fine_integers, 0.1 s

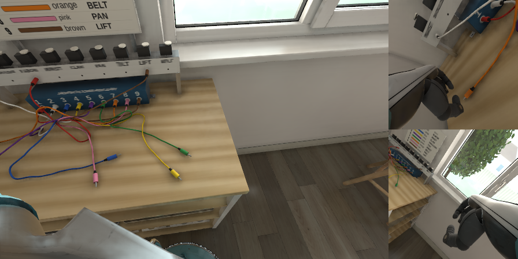R 433 -303 255, 16 23 -96, 76 59 27, 10, tips 17 29 106, 18 65 107, 6 44 74. L 159 788 43, -16 22 -96, -80 -60 0, 10, tips 18 -29 107, 18 -65 107, 7 -44 74. Base. Camera 184 29 445, 56 23 -79, 38 -92 0
43271,-30277,25505,13261,27657,4346,1033,1725,2895,10603,1805,6484,10742,624,4374,7375,15894,78757,4349,-26791,13388,3700,989,1751,-2934,10663,1754,-6471,10749,668,-4375,7384,0,0,0

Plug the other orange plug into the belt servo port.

43263,-30285,25502,13261,27657,4342,1084,1718,2887,10597,1801,6481,10734,624,4391,7335,15853,78853,4150,-26790,13333,3730,1037,1807,-2890,10650,1741,-6466,10739,665,-4393,7328,-5,3,1
